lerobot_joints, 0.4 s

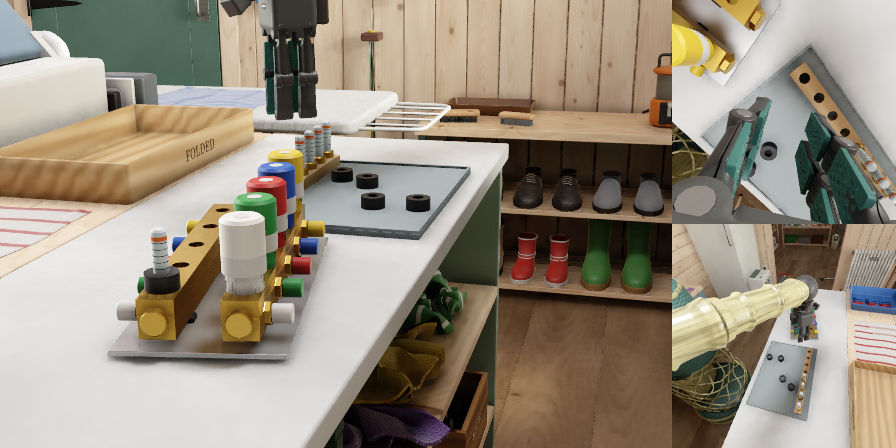R joints 132 25 57 100 -53 -74 32, 715 -32 156, -1 1 -100, 43 -90 -2, 36. Torso joints 502. Camera 472 1144 350, 15 -95 -28, -99 -15 -2
{"j1.pos": 131.8, "j2.pos": 25.1, "j3.pos": 56.6, "j4.pos": 99.5, "j5.pos": -53.1, "j6.pos": -74.0, "j7.pos": 32.0, "grip.pos": 32, "t1.pos": 501.8}

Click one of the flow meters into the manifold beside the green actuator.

{"j1.pos": 130.5, "j2.pos": 33.9, "j3.pos": 56.1, "j4.pos": 101.0, "j5.pos": -58.2, "j6.pos": -76.9, "j7.pos": 11.6, "grip.pos": 32, "t1.pos": 502.0}
